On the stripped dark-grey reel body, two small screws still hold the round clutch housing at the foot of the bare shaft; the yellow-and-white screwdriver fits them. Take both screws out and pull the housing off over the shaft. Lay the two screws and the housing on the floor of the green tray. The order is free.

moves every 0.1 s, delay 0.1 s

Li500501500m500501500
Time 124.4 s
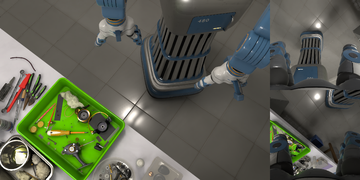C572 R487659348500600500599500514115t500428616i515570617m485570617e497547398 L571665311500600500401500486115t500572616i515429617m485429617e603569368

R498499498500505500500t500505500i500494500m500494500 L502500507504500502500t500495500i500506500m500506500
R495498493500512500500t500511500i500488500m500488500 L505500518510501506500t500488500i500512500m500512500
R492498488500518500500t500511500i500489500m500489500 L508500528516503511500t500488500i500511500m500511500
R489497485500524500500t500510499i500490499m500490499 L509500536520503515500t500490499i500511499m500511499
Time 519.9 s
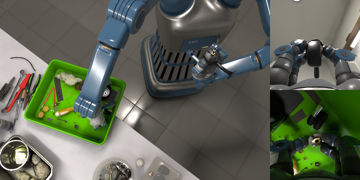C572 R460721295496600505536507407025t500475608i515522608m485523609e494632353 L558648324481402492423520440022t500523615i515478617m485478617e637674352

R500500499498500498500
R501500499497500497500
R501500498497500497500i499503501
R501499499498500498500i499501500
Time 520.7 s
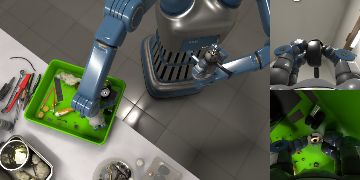C572 R460721294500600501536501407028t500475608i515525609m485524609e493632355 L558648324481402492423520440022t500523615i515478617m485478617e637674352

R500495500
R500493500
R500492501t500503500i500497500m500498500
R499495500501504499500t500505500i500495500m500495500
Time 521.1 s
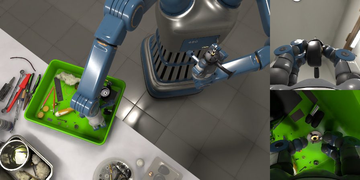C572 R460719294500600501536501407027t500475608i515524609m485524609e493631355 L558648324481402492423520440022t500523615i515478617m485478617e637674352

R498498499501509499500t500505500i500495500
R496499499501513500500t500505500i500495500m500495500
R495498499502515500500t500505500i500495500m500495500
R495498499502516500500t500505500i500495500m500495500
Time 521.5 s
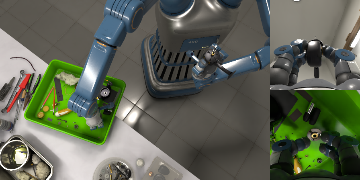C572 R459718293501600502522502402017t500480608i515519610m485519609e493632354 L558648324481402492423520440022t500523615i515478617m485478617e637674352

R496499499502517500500t500505500i500495500m500495500
R496498499502517500500t500501500i500498500m500498500
R496498500502516500500t500503498i500497498m500498498
R497500500502516500500t500502500i500497500m500498500
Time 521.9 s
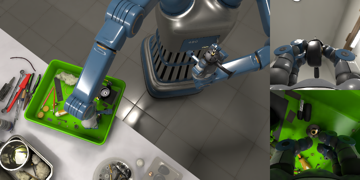C572 R457717293502600505496505400008t500484608i515515610m485515609e493636353 L558648324481402492423520440022t500523615i515478617m485478617e637674352

R497501501502517500500t500502499i500498499m500498499
R497501502502517500500t500503497i500497498m500497498
R498500502502516500500t500500501i500499501m500498501
R498500502502516500500t500501500i500499500m500499500
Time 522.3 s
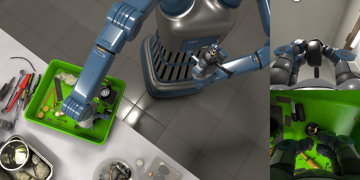C572 R456718293504600508471509405003t500487606i515512608m485513608e493640352 L558648324481402492423520440022t500523615i515478617m485478617e637674352

R498501501502515500500t500502499i500498499m500499499
R499503501501509500500t500500501i500500501m500500501
R500503501500504500500t500499501i500500501
R500502502
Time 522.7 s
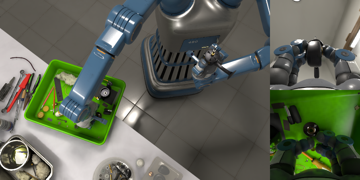C572 R455719294505599509455511411002t500487607i515512609m485512609e492643351 L558648324481402492423520440022t500523615i515478617m485478617e637674352

R500501501
hold
R500500500
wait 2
R499501500
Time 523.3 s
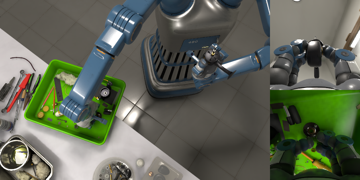C572 R455719294505599509454511412003t500487608i515512610m485512610e492643351 L558648324481402492423520440022t500523615i515478617m485478617e637674352

R499502501
R499503501
R499503501
hold
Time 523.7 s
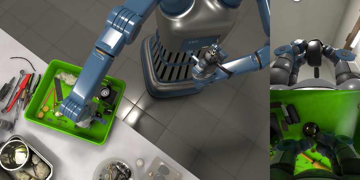C572 R455720294505599509454511412003t500486608i515512610m485512610e492644351 L558648324481402492423520440022t500523615i515478617m485478617e637674352

R500501500
R500501500
hold
hold
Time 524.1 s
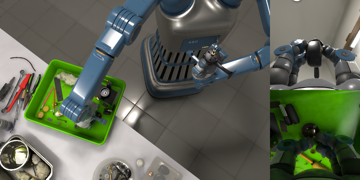C572 R455721294506599509454511412003t500487607i515512610m485512610e492644351 L558648324481402492423520440022t500523615i515478617m485478617e637674352

R500499501500502500500
R500498501500505500500
R501498501500509500500
R501499501500512500500
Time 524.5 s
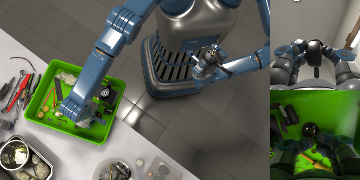C572 R455721294506599509449511414003t500487608i515512610m485512610e492644351 L558648324481402492423520440022t500523615i515478617m485478617e637674352

R500500501500509500500
R500501501
hold
R500500500
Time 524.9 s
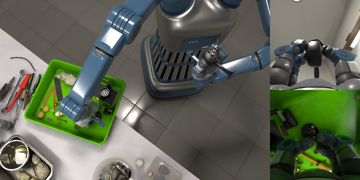C572 R455721294507599508441511420003t500487607i515512610m485512610e492644351 L558648324481402492423520440022t500523615i515478617m485478617e637674352

Rt500502500i500496502m500496502
Rt500504500i500495501m500494501
Rt500505500i500495500
Rt500501499i500499499m500498499
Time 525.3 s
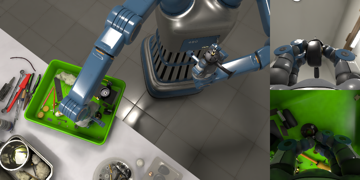C572 R455721294507599508441511420000t500489608i515509611m485509612e492644351 L558648324481402492423520440022t500523615i515478617m485478617e637674352

Rt500504497i500496498m500496498
Rt500507494i500493496m500493495
Rt500508494i500492496m500492495
Ri500493495m500494495
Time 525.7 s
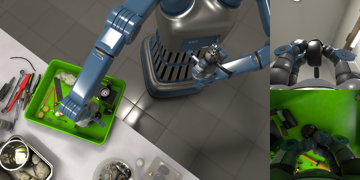C572 R455721294507599508441511420000t500493605i515505609m485505609e492644351 L558648324481402492423520440022t500523615i515478617m485478617e637674352

Ri500495496
Rt500504499i499497498m501497498
hold
Rt500502500i499498499m501498499
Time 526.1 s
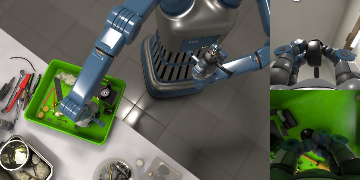C572 R455721294507599508441511420000t500494605i516504609m484504609e492644351 L558648324481402492423520440022t500523615i515478617m485478617e637674352

Rt500500501i499500500m501500500
Rt500499501i499501500m501500500
Ri499500500
Rt500501499i499498498m501498498
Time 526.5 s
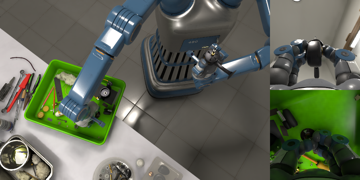C572 R455721294507599508441511420000t500494606i516505610m484505610e492644351 L558648324481402492423520440022t500523615i515478617m485478617e637674352

Rt500502499i499497498m501497498
hold
Ri499498499
Rt500499501i499500500m501500500
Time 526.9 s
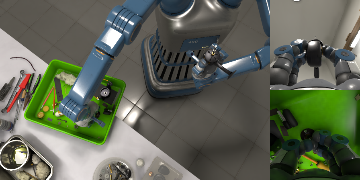C572 R455721294507599508441511420000t500495606i516505610m484505610e492644351 L558648324481402492423520440022t500523615i515478617m485478617e637674352

Rt500498502i499501501
hold
Ri499500500
hold
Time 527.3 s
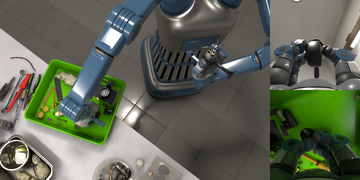C572 R455721294507599508441511420000t500494607i516506611m484506610e492644351 L558648324481402492423520440022t500523615i515478617m485478617e637674352

hold
hold
hold
hold
hold
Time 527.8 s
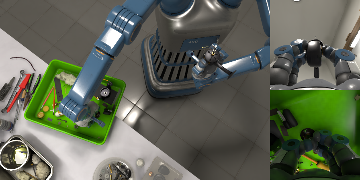C572 R455721294507599508441511420000t500494607i516506611m484506610e492644351 L558648324481402492423520440022t500523615i515478617m485478617e637674352

hold
hold
hold
hold
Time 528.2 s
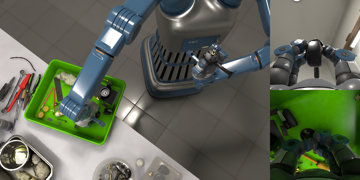C572 R455721294507599508441511420000t500494607i516506611m484506610e492644351 L558648324481402492423520440022t500523615i515478617m485478617e637674352

hold
hold
Li492514492m508513493
hold
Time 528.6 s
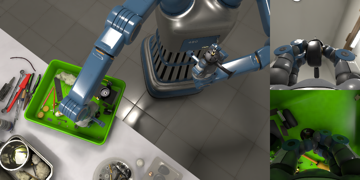C572 R455721294507599508441511420000t500494607i516506611m484506610e492644351 L558648324481402492423520440022t500523615i515478617m485478617e637674352

hold
hold
hold
hold
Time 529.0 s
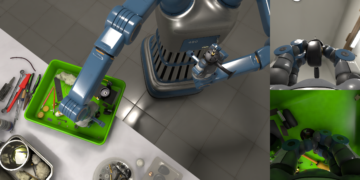C572 R455721294507599508441511420000t500494607i516506611m484506610e492644351 L558648324481402492423520440022t500523615i515478617m485478617e637674352

hold
hold
hold
hold
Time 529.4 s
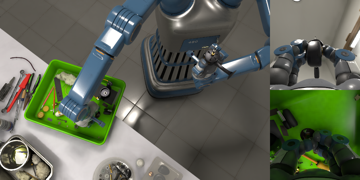C572 R455721294507599508441511420000t500494607i516506611m484506610e492644351 L558648324481402492423520440022t500523615i515478617m485478617e637674352

hold
hold
hold
hold
hold
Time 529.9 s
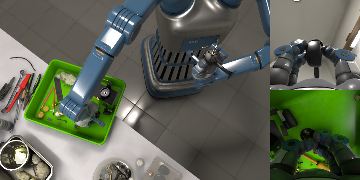C572 R455721294507599508441511420000t500494607i516506611m484506610e492644351 L558648324481402492423520440022t500523615i515478617m485478617e637674352

hold
hold
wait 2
R500498500t500497501i499501500m501501500
R500497500t500494501i499505499m501505500
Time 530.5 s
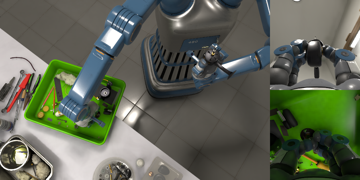C572 R455721294507599508441511420000t500494607i516506611m484506610e492644351 L558648324481402492423520440022t500523615i515478617m485478617e637674352

R500496500t500491501i499509501m501508499
R500496501t500492501i499508499m500508500
R500496501m500506499
R500497500m500503500
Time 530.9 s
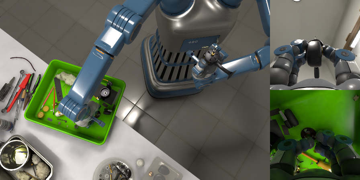C572 R455720294507599508441511420003t500487608i515512610m485511610e492643351 L558648324481402492423520440022t500523615i515478617m485478617e637674352

R500497500
hold
R500499500
hold
